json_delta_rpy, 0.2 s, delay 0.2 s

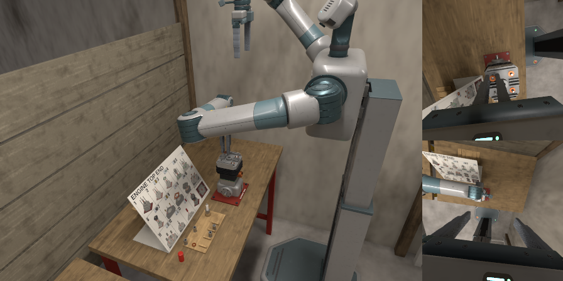R 438 -61 705, 0 0 -100, 0 -100 0, 128. L 494 41 240, 0 0 -100, -100 0 0, 17. Base. Camera 50 1110 977, 38 -78 -50, -91 -40 -6

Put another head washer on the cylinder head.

{"left": {"position": {"x": -0.5, "y": 0.0, "z": -5.4}, "grip": 0.00}}
